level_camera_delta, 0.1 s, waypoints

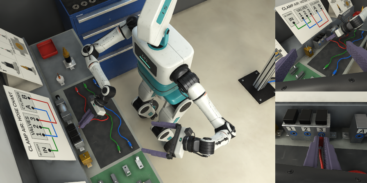R -350 1413 632, -64 61 -47, -48 17 86, 12. L 26 1169 460, -90 32 30, 34 5 94, 128. Base. Camera 1463, -2 86 51, 100 2 0

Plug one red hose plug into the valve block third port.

R485499494500499500488 L499500500 B500500500
